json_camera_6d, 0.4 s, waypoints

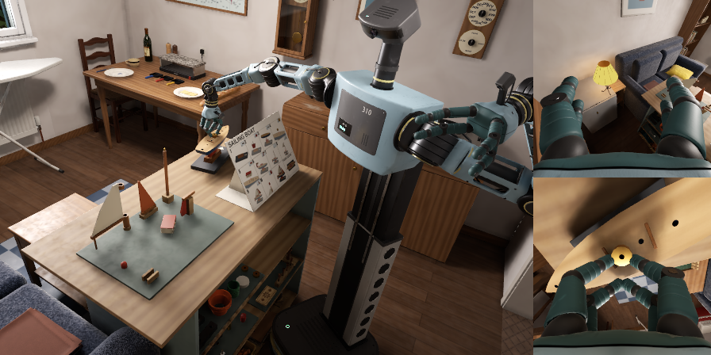R -260 -213 1748, -8 84 54, -73 32 -60, 16, tips 19 -16 130, 19 16 130, -19 6 127, -19 -5 127. L 324 -61 664, -89 42 -18, -40 -54 74, 112, tips 19 66 131, 19 -66 131, -19 -66 131, -19 66 131. Base. Camera 924, 8 -84 -54
{"right": {"position": [-0.260, -0.213, 1.748], "rotation": [0.676, 0.445, -0.587, -0.732, 0.315, -0.604], "gripper": 0.016, "thumb": [0.019, -0.016, 0.130], "index": [0.019, 0.016, 0.130], "middle": [-0.019, 0.006, 0.127], "ring": [-0.019, -0.005, 0.127]}, "left": {"position": [0.324, -0.061, 0.664], "rotation": [-0.208, -0.732, -0.649, -0.403, -0.541, 0.738], "gripper": 0.112, "thumb": [0.019, 0.066, 0.131], "index": [0.019, -0.066, 0.131], "middle": [-0.019, -0.066, 0.131], "ring": [-0.019, 0.066, 0.131]}, "base": [0.000, 0.000, 0.000]}

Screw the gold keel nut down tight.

{"right": {"position": [-0.248, -0.214, 1.752], "rotation": [0.052, 0.541, -0.839, -0.995, -0.041, -0.088], "gripper": 0.001, "thumb": [0.019, -0.003, 0.125], "index": [0.019, -0.004, 0.121], "middle": [-0.019, -0.003, 0.122], "ring": [-0.019, 0.004, 0.122]}, "left": {"position": [0.324, -0.062, 0.664], "rotation": [-0.207, -0.731, -0.651, -0.403, -0.542, 0.737], "gripper": 0.112, "thumb": [0.019, 0.066, 0.131], "index": [0.019, -0.066, 0.131], "middle": [-0.019, -0.066, 0.131], "ring": [-0.019, 0.066, 0.131]}, "base": [0.000, 0.000, 0.000]}
